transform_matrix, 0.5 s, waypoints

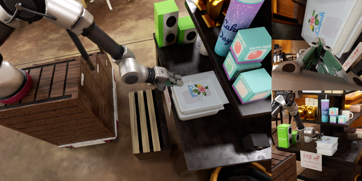R 358 714 158, -3 83 -55, 1 -55 -84, 0. Camera 755 559 794, -52 -6 -85, 12 98 -14
matrix: 1.000 0.013 -0.025 0.358 0.028 -0.550 0.835 0.714 -0.003 -0.835 -0.550 0.158; gripper: 0.000

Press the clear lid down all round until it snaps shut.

matrix: 1.000 0.011 -0.027 0.355 0.028 -0.552 0.833 0.855 -0.006 -0.834 -0.552 0.165
